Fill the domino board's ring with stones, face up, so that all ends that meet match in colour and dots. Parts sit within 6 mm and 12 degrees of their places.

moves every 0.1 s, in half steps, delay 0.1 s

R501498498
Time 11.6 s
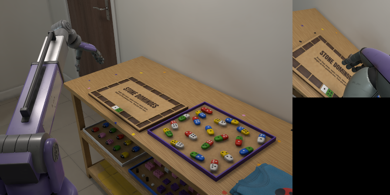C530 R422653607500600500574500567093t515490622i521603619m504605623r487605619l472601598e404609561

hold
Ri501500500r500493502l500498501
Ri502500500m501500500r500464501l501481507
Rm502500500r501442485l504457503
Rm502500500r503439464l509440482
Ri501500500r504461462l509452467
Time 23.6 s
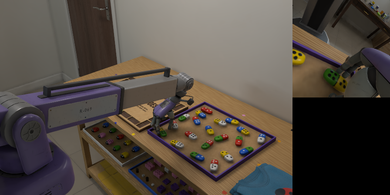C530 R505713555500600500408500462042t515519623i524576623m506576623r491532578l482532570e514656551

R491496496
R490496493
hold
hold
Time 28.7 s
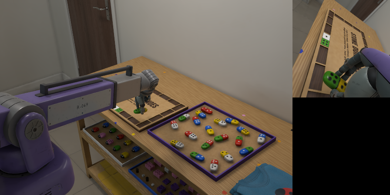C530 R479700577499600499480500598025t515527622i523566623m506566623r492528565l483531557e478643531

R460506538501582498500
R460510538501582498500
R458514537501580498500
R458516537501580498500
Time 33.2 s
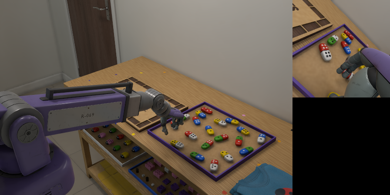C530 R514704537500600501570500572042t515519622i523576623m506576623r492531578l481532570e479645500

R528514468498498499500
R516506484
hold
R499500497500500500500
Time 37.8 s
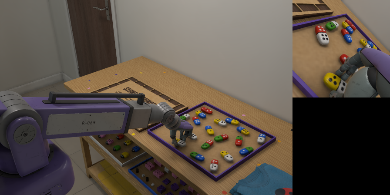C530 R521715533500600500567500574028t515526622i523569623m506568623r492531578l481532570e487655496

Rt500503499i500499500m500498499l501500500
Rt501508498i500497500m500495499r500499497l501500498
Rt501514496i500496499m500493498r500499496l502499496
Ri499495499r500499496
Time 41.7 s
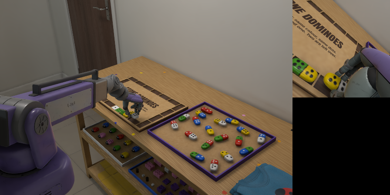C530 R472706579500600500580500561024t515527622i523566623m506565623r492528565l484531557e443648536

hold
hold
hold
R501496498
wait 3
R502506497
R501516496500498500500
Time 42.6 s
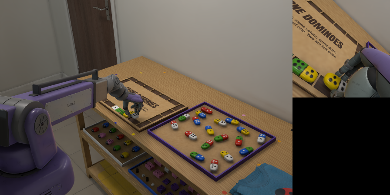C530 R472706579500600500579500561024t515527622i523566623m506565623r492528565l484531557e443648536

R501524496
R501524496500498500500
R501518498
R500508500
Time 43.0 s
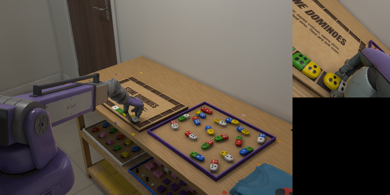C530 R472711578500600500579500562024t515527622i523566623m506565623r492528565l484531557e444652536

R499502497
R499500497
hold
hold
hold
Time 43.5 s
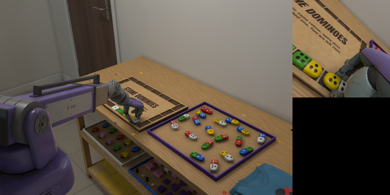C530 R472712579500600500579500562024t515527622i523566623m506565623r492528565l484531557e444653536

Rt500506499i500497500m500496499r500500499
R500498500t500501500i500501500m500501500r500500501l501500500
Rt500499500r499500500l499500500
Ri500501500r500500499l499500500
R499490497t500499500i500501500m500501500r500500499l500500501
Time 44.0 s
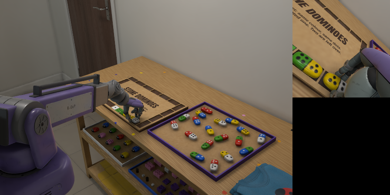C530 R472712579500600500579500562027t515526622i523567623m506567623r492528565l484531557e444653536

R502480497t500498500i500502500m500502500r500500501
R511460495500502500500t500495500i500507500m500506500r500500504l500501504
R523444494500506500500t500492500i500510500m500509500r499502509l500501506
R548448486500516500500t500490500i500511499m500511500l499501510
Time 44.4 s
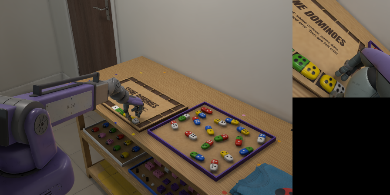C530 R472708579500600500579500561031t515524622i523570624m506569623r492528567l483531558e444650536

R576462481500524500500t500490500i500509499m500510500r499502507
R604482474500532500500t500494500r500501503l500500504
R622496469500538500500t500498500r500501503l500501502
R628512468500540500500l500501502
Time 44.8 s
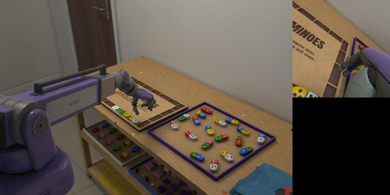C530 R487700575500600500588500548054t515513622i523582623m506581623r491531576l482532567e454643536

R622520469498540499500l500501502
R603526473499534497500l500500503
R578524478499524497500
R546518485499514497500
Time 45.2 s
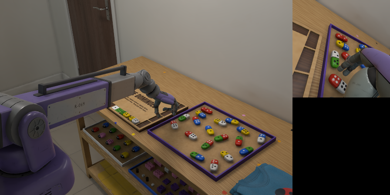C530 R512704569499600500597501523055t515513622i523582623m506582623r491531578l482533569e473647538

R522508493500508500500
R508502496
hold
hold
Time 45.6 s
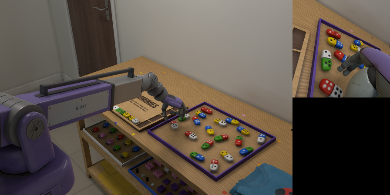C530 R518706567499600500599501516055t515513622i523582623m506582623r491531578l482532570e478649539

hold
R498508499501498498500t500504500i500496500m500496500
R498518499t500507500i500493500m500493500
R500526500500496500500t500510500i500490500m500490500
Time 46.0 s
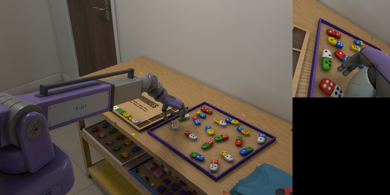C530 R518707567500600500599500516054t515513622i523582623m506582623r491531578l482532570e478650539

R500530500t500509500i500489500m500489500
R498528499500498500500i500489500m500489500
R499520497t500504500i500495500m500494500
R499510497i500495500m500496500
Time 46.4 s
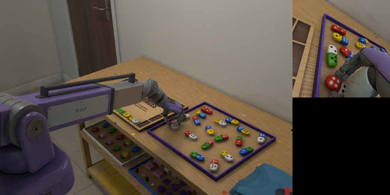C530 R518714568500600500598500518028t515524622i523567623m506567623r491531578l482532570e478655539

Rt500504500
Rt501504499m500497499
Rt501508497i500496499m500495498r500499496l501500498
Rt501512496i499494498m499493497l502499496
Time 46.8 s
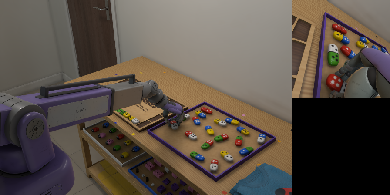C530 R518715568500600500598500518026t515525622i524566623m507566623r491531578l482532570e478656539

Rr500499496
Rt501513497i499493499m499492498r500499496l502499496
R501494498m500493498r500499496l501499496
R501488498r500499496l501499496
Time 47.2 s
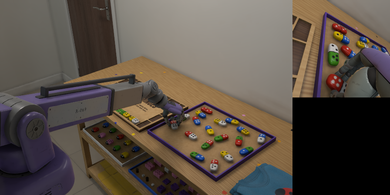C530 R518715568500600500598500518024t515526622i523565623m506565623r492530574l483531566e478657539

R497474498500502500500r500499496l501499496
R492452497500506500500r500499496l501500497
R481438499500516500500r500499496l501500497
R467438502500530500500r500499496
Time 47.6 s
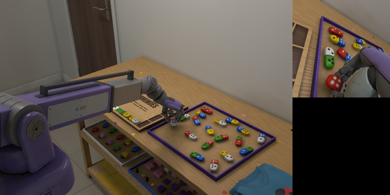C530 R517708568500600500599500515024t515525622i524564623m506564623r492529569l484530560e477652539

R452452504500546500500
R439472505500560500500r500500496l500501499
R429488505500568500500
R423500506500572500500
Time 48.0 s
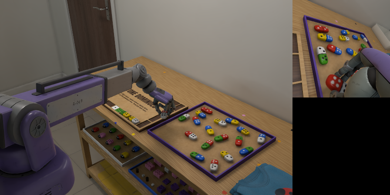C530 R506700569500600501598500479024t515525622i524564623m506564623r492528566l484530557e468644547

R422510505500574500500
R423518506499572502500
R435522504499562502500r500500497
R450522503499548502500
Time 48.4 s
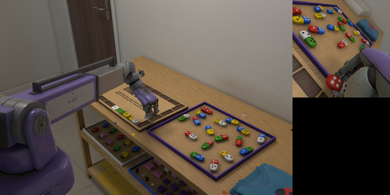C530 R490702570501600501575500434024t515525622i524564623m506564623r492528565l483531557e458646561

R467518502499532502500
R483510500499516502500
R493502500499506502500
hold
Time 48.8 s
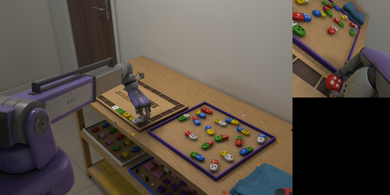C530 R485706571501600500561500421024t515525622i524564623m506564623r492528564l483531557e456649567

R499498497
hold
hold
R499508497
R498518496
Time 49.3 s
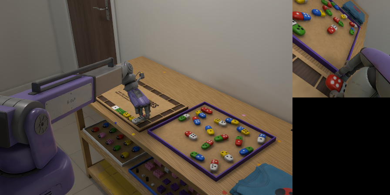C530 R484706571500600500561500421024t515525622i524564623m506564623r492528564l483531557e456649568

R498524496500502500500
R499522497
R501516498
R501510498
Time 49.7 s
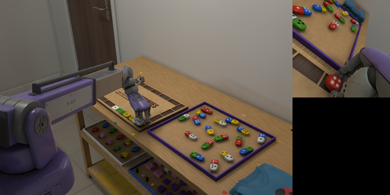C530 R484711571500600500560500420024t515525622i524564623m506564623r492528564l483531557e456654568

R499504497
hold
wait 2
R501498498t501507498i500497499m500497499r500500499l501500500
Rt499500500i500501500m500501500r500501500l499500500
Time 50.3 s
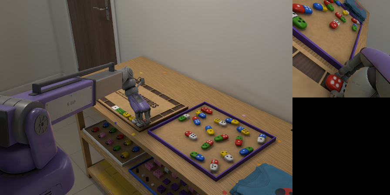C530 R484712571500600500560500420024t515525622i524564623m506564623r492528564l483531557e456655568

Rt500499500r499500500l500500501
R501496498m500501500r499500500l500500501
R501490498t500499500i500501500m500501500r500499500l501500500
R502480497t500499500
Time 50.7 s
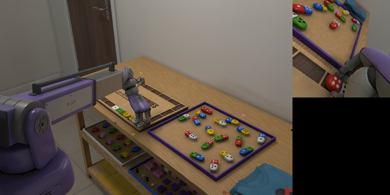C530 R484712571500600500560500420027t515524622i524565623m506566623r492529565l483531557e456655568

R508460491t500495500i500505500m500505500l501500501
R520442485500498500500t500493500i500511500m500509500r500501505l500500503
R543446469t500491500i500512500m500512500r499501506l500500508
R567460454500496500500t501490500i500512500m500512500r499503510l500500506
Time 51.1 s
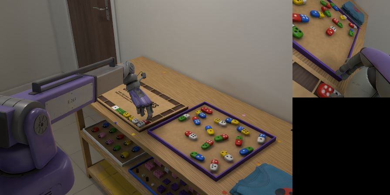C530 R487703569500600500561500421039t514519622i524573623m506573623r492528567l483531558e457649566

R590480438500496500500t501494500r499502507l499501509
R605494426500496500500r500502505
R614498420501494498500t500501500r500501503l500502506
R618498418501494498500l500501502
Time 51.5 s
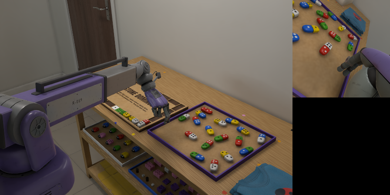C530 R507700555499600500563500422056t515511622i524582623m506582623r492531576l482531568e472644555

R618500418501494498500l500501502
R617504419
R616514421498494499500
R608522425
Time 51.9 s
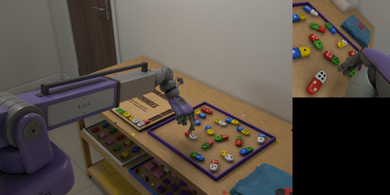C530 R528700541499600501566501425055t515513622i524582623m506583623r492531578l482532570e492644540

R587524438499496497500
R568524452
R541516472501498498500
R520510485
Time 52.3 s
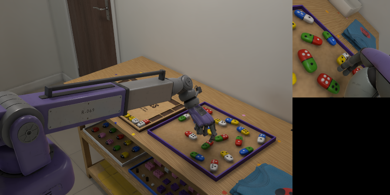C530 R548706527500600500568500427055t515513622i524582623m506583623r492531578l482532570e508649529

hold
R501500498
hold
hold
hold
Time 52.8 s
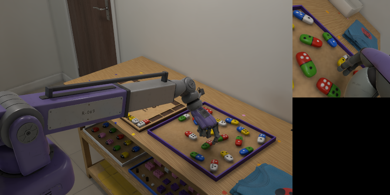C530 R550706526500600500568500427055t515513622i524582623m506583623r492531578l482532570e510650527

hold
hold
R498498499
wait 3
R499508497t500503500i500502500m500496500
R499518497t500507500i500498500m500492500
R498528499t500510500i500494500m500489500
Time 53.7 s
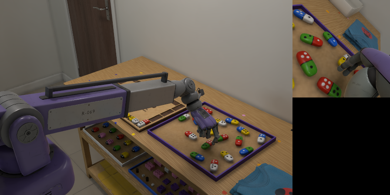C530 R550708526500600500568500427053t515514622i524583623m506581623r492531578l482532570e510650527

R498530499498502499500t500509500i500493500m500489500
R498526499t500506500i500494500m500492500
R501520498t500504500i500496500m500494500
R501510498t500504500i500494500m500495500
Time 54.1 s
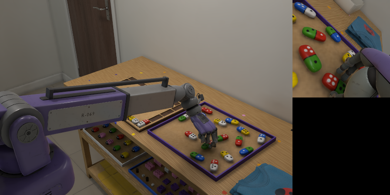C530 R550714527500600500567499426033t515524622i524576624m506568623r492531578l482532570e510656528

Ri500492500
Rt500499499i500490499m500499499
R499498497t500505498i500495499m500496498
Rt500510497i499496499m500494498r500499496l501499498
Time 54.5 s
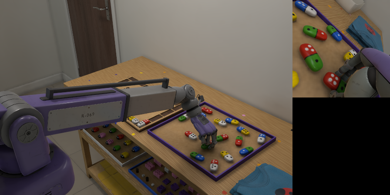C530 R550715527500600500567499426027t515524622i524566623m506566623r492531578l482532570e510657528

Rt501514496i499496499m500493498l502499496
Rr500499496
R498494499t501512497i500495499m499492497r500499496l502500496
R498486499r500499496l501499496
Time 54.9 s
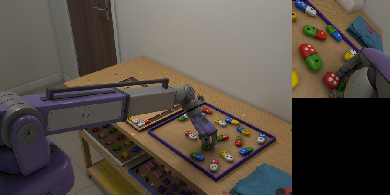C530 R550715526500600500567499426024t515527621i523566623m507565623r492530574l483531566e510657528

R497468501502496501500r500499496l501499496
R495446504502490501500r500499496l501499496
R486436510500478500500r500499496l501500497
R477440520500464500500r500499496l501500497
